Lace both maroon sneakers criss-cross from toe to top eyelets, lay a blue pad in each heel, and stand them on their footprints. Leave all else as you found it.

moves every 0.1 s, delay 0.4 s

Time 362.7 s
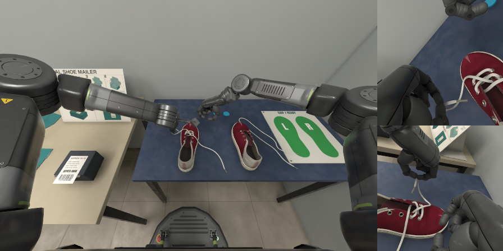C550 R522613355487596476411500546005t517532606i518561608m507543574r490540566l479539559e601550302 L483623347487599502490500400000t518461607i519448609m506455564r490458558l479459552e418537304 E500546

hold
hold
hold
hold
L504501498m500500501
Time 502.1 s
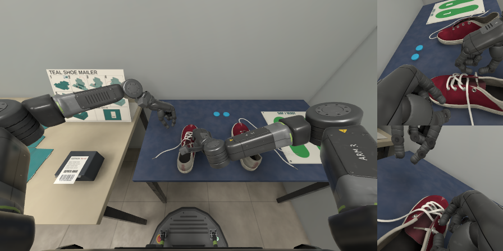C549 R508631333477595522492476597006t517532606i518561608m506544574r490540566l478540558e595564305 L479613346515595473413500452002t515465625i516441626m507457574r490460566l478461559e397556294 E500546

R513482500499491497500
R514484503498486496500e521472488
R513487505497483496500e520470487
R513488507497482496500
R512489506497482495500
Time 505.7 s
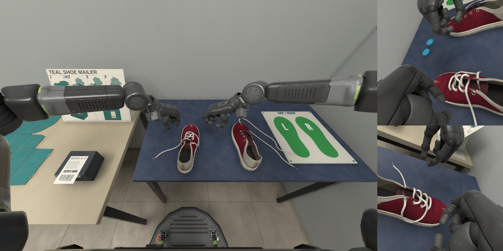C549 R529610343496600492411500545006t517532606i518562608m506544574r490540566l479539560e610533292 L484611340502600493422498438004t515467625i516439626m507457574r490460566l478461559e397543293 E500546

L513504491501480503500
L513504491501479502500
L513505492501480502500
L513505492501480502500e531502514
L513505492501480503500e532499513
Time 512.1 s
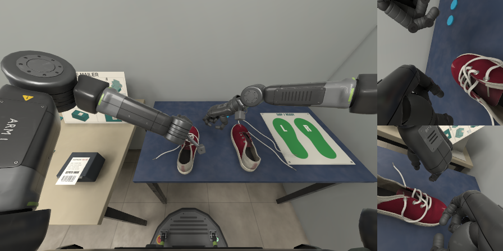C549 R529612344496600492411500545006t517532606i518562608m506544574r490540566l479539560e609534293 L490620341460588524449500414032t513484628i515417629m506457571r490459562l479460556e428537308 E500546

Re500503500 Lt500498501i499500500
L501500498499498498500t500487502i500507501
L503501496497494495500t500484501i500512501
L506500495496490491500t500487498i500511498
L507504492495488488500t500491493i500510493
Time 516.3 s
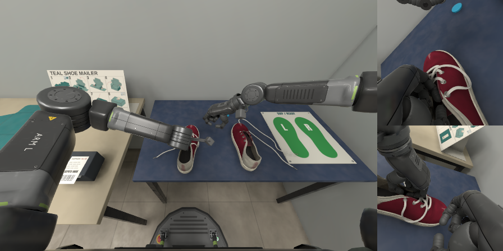C549 R529611343496600492411500545006t517532606i518562608m506544574r490540566l479539560e609533293 L500635333497600496490496401000t518463606i518443608m506457573r490460566l479461560e424556308 E500546

Lt500496500i500505499
hold
Lt500499499i500502499m500499501
Lt501496497i501505496m500499499r500500498l500500498
Lt501495497i501506496m500500497r500500497
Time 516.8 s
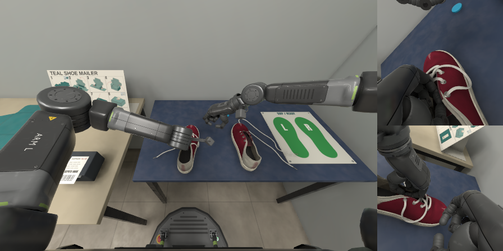C549 R529611343496600492411500545006t517532606i518562608m506544574r490540566l479539560e609533293 L500635333497600496490496401000t518461607i520448609m506457573r490460566l479461560e424556308 E500546

L499502498m500500497l501500497
L498499498m500500497r500500497e501495501
L498494498m500500497r500500497l501499497
L497489500m500500497r500500497
L497484502500501500500i501505497m500500497r500500497l500500498
L495483505501504502500t501497498i501504497r500499498l500499498
L493484506503507505500m500499500l500499499
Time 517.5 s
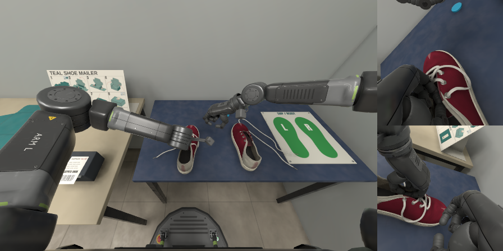C549 R529610343496600492411500545006t517532606i518562608m506544574r490540566l479539560e609532293 L499635332497600495490495401000t517461607i519448609m507456570r490460563l479461557e424555308 E500546

L490486508504511508500m500500501r499499500
L488487509505514510500t500496498l500500501
L487489509506515510500m500500501
L487489509506515510500r500500501e497484497
L487490508506515510500e495483496
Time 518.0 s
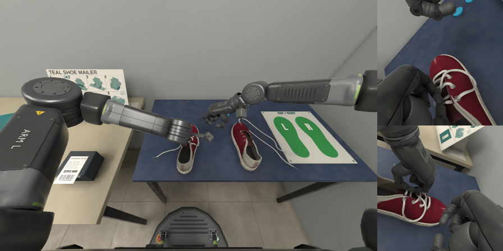C549 R529610343496600492411500545006t517532606i518562608m506544574r490540566l479539560e610532292 L498628334493600497485496401000t518461607i519448609m507456566r491459559l479459554e423550308 E500546

L488491507505513509500
L491492506504510507500
L494496503503507505500
hold
hold
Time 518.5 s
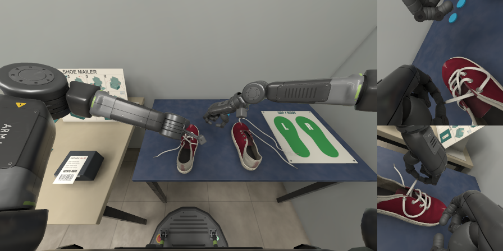C549 R529610342496600492411500545006t517532606i518562608m506544574r490540566l479539560e610532292 L491623339477597510461500408000t517461607i519448609m507456567r490459560l478459554e420542306 E500546

hold
hold
L498496505500504500500
L496492511500509500500
L494489517500513500500
L493487519500515499500
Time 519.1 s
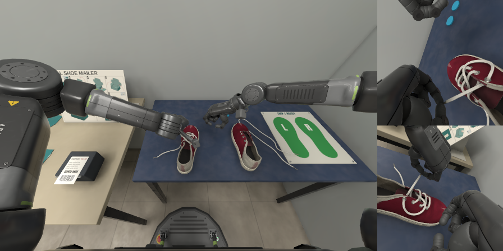C549 R529611343496600492411500545006t517532606i518562608m506544574r490540566l479539560e609533293 L488622341471594517451500413000t517461607i519448609m507456567r490459560l478459555e419540305 E500546

L493487520500516499500
L493487518500514500500e489488492
L493489514500510500500e493490494
L494490510e494492495
L494491508e497495497
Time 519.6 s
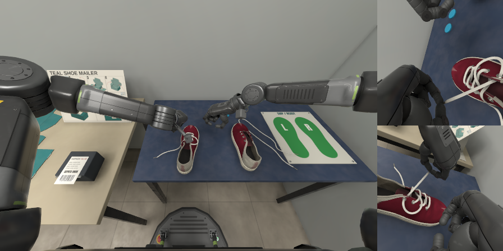C549 R529611343496600492411500545006t517532606i518562608m506544574r490540566l479539560e609533293 L487618347474594521438500421000t517461607i519448609m507456567r490459560l478459555e414537303 E500546

L494494506e499495498
L494494506
L494494505
L496495503
hold
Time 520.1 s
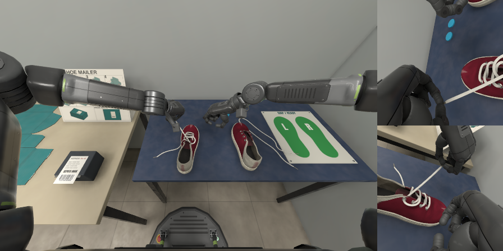C549 R529610343496600492411500545006t517532606i518562608m506544574r490540566l479539560e610532292 L484612354477594524427500431000t517461607i519448609m507456567r490459560l478459555e411532299 E500546

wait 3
L500499499500501500500
L499499499
L497497501
L495495503
L494494505501500500500
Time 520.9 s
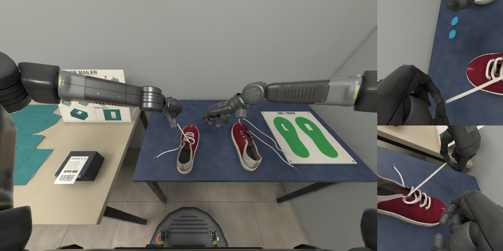C549 R529610343496600492411500545006t517532606i518562608m506544574r490540566l479539560e610532293 L482611357477594524428500431000t517461607i519448609m507456567r490459560l478459555e410531299 E500546

L494494505
L494494504
L494494503500501500500
L496496502
hold
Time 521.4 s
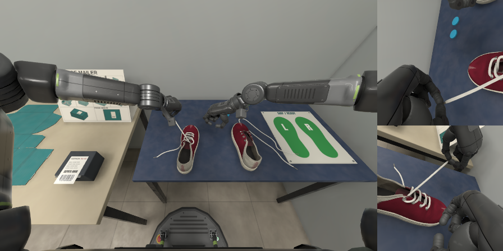C549 R529610343496600492411500545006t517532606i518562608m506544574r490540566l479539560e610532293 L480610358477594525427500432000t517461607i519448609m507456567r490459560l478459555e409530298 E500546

hold
hold
hold
hold
hold
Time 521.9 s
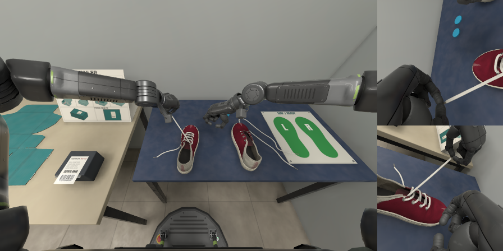C549 R529610343496600492411500545006t517532606i518562608m506544574r490540566l479539560e610532293 L478608360477594525426500432000t517461607i519448609m507456567r490459560l478459555e408530297 E500546

L499503500498499498500
L498509502495499496500
L497519504491499493500
L496528504488500490500
L495535504486500487500
L495536504486500486500
L496537503486500486500
L497538502487501487500
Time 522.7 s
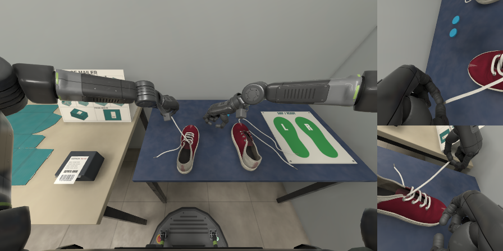C549 R529610343496600492411500545006t517532606i518562608m506544574r490540566l479539560e610532293 L478613361484597516427499431000t517461607i519448609m507456567r490459560l478459555e408532298 E500546

L499540500489501489500e499548501
L501539498491500492500e504542501
L503536496493500494500e506536500
L504533494495500495500e506531499
L503529495
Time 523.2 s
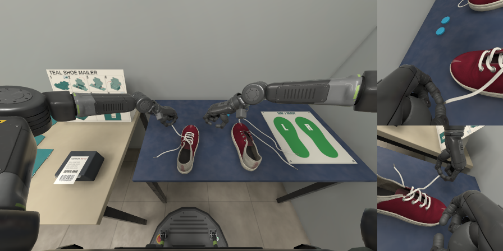C549 R529610343496600492411500545006t517532606i518562608m506544574r490540566l479539560e610532292 L477633362507600493427500432000t517461607i519448609m507456567r490459560l478459555e405551299 E500546

L502522497499500499500
L500513498t500499499i500500499m500500502r500500501l500501501
Lt500503499i499495499m499499503r500501503l501502503
Lt500506500i499491499m499499504r500502504
Lt500507500i499491500m500500502l501501503
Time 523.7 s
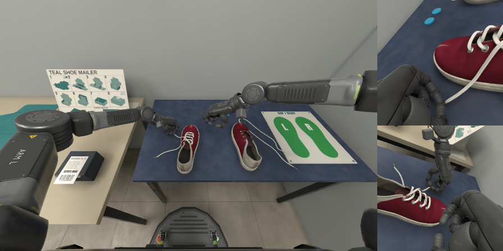C549 R529610343496600492411500545006t517532606i518562608m506544574r490540566l479539560e610532292 L479650360515597483427500432000t517461607i519448609m507456567r490459560l478459555e407568299 E500546

Lm500500502r500500502l500500502
Lt500502500m500500502
Lm500500502r500499501l500500501
Lr500499501
Lm500501501
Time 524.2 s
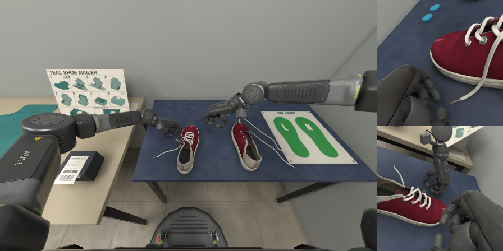C549 R529610343496600492411500545006t517532606i518562608m506544574r490540566l479539560e610532292 L478652360515597483427500432004t517467606i518439608m506455571r490461564l479461558e408571299 E500546

hold
Lm500501501
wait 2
L500483500
L499466499
L492455495501502500500
L483456488502505501500e477471490
L471462481504508502500
L462470475505511503500
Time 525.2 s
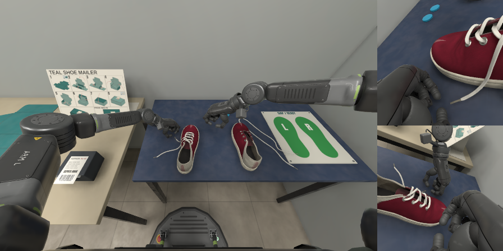C549 R529610343496600492411500545006t517532606i518562608m506544574r490540566l479539560e610532292 L478651360515597483427500432006t517468606i518438608m506457574r490460566l479461559e408570299 E500546

L457477472505512504500
L459478473505512504500
L467482478504509503500e474491473
L477487485503507502500e484493482
L489493492
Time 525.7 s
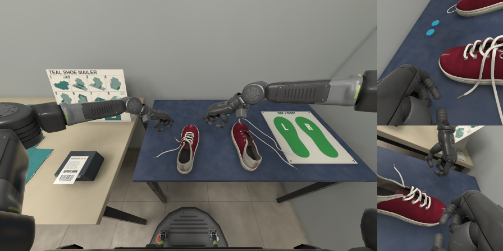C549 R529610343496600492411500545006t517532606i518562608m506544574r490540566l479539560e610532292 L468631354511599487420501439005t517468606i518438608m506457574r490460566l479461559e394557292 E500546

L496497496
hold
hold
hold
hold
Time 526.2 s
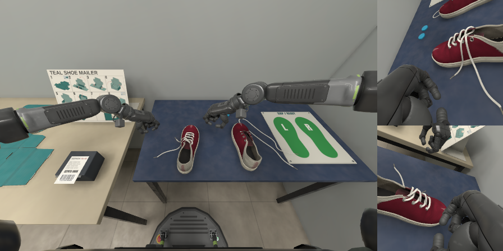C549 R529610343496600492411500545006t517532606i518562608m506544574r490540566l479539560e610533293 L454624345505600493413501451005t517468606i518438608m506457574r490460566l479461559e384554281 E500546

L501499499
L502499499
hold
hold
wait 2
Rt501497505i499505506
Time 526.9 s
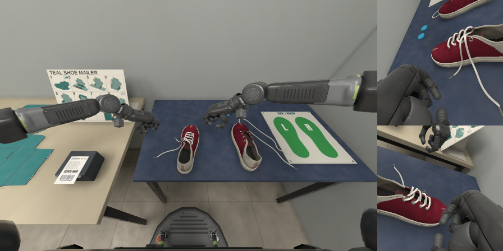C549 R529610343496600492411500545006t517532606i518562608m506544574r490540566l479539560e610532293 L454624344505600492413501451005t517468606i518438608m506457574r490460566l479461559e383554280 E500546

Rt501486514i497518515
Rt500472518i496534517
Rt498463511i498534509
Rt499473504i500525500
Rt498484499
Rt499492499
Ri501501500
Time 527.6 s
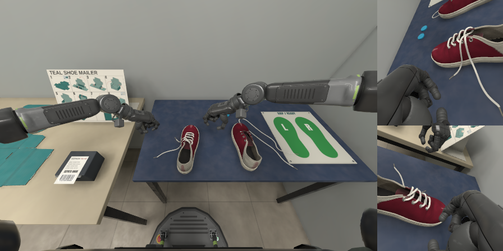C549 R529610343496600492411500545029t518518620i515581624m506544574r490540566l479539560e610532293 L454624344505600492413501451005t517468606i518438608m506457574r490460566l479461559e383554280 E500546

hold
Rt500501500i501499500
R497500502498500501500t500506501i500493501 L501499498499503500500
R492503505495500502500t500512501i500489501 L503499497498507500500
R487505508492500504500t499516501i499486501 L504499495496511501500
R484506510490500505500t499513500i499487500 L505499494495515501500
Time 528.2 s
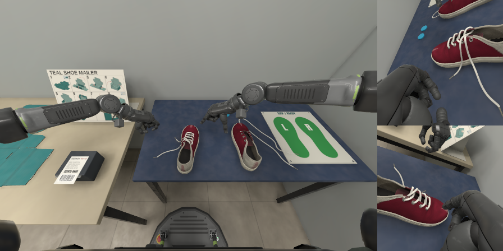C549 R529610343496600492411500545072t516488623i515605624m506544574r490540566l479539560e610532293 L454624344505600492413501451005t517468606i518438608m506457574r490460566l479461559e383554280 E500546

R486505509491500505500t500513500i500487500 L506499493494517501500
R489504507493500504500t500514500i500488500 L507499492494518500500
R494501503496500503500t500514500i500488500 L507499491493519500500
R497500500t500511500i500488500 L507499491493519500500
R500499499t500509500i500488500 L507499492494518501500e519501517
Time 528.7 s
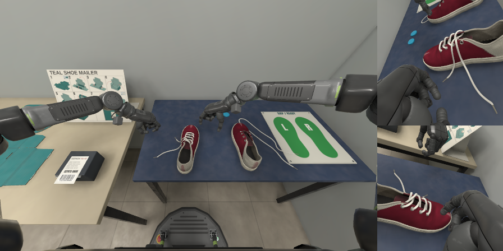C549 R525612346491598482411500545048t515504624i515589625m506544574r490540566l479539560e606538297 L455624343503599487407498464005t517468606i518438608m506457574r490460566l479461559e386555283 E500546

Rt500508500i500488500 L507499492494518501500
Rt500509500i501489500 L506499492494518501500
Rt500510500i500494500 L507500492493518501500
Rt500501499i500497499 L507501491493518501500
Rt501504498i501493498m500500498r500500498l500500499 L507501491494518500500
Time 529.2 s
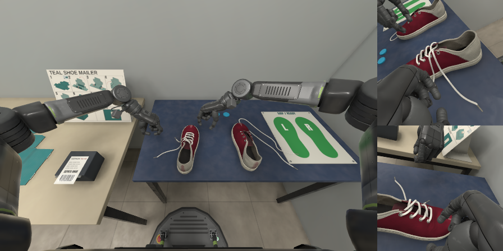C549 R521613347488596475411500545021t515522624i515571626m506544574r490540566l479539560e603543300 L458624338497597476400496496005t517468606i518438608m506457574r490460566l479461559e393558291 E500546

Rt500502500i500499500m501500500r499500500l500499500 L507502491494518500500
Rt500501500i500499500l500499500 L507504491494518501500e526504514
Rt500504499i500497499m500500499r500501498l500500498 L507512490494517501500e527507513
Rt500506499i501494499m500500497r500500497l501500497 L507519490494516501500
Rt500505499i501495499 L506532490495512501500
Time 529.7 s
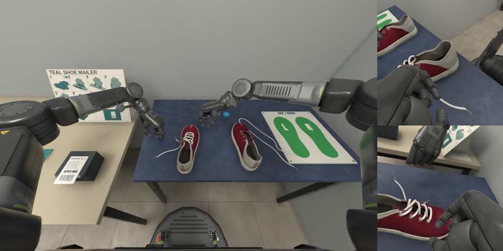C549 R521613347488596475411500545006t515530624i516559625m506544574r490540566l479539559e603542300 L461624334487594468404496527005t517468606i518438608m506457574r490460566l479461559e404560298 E500546

Rm500500497r500500497l501501497 L505543492
Rt500497502i499506502m500500503r500500503l500500503 L503543494500502500500
Rm500499503r500500502l500500503 L502534496e511517500
Rl500500503 L501519497
Rm500500502r500500501l500500501 L500508498
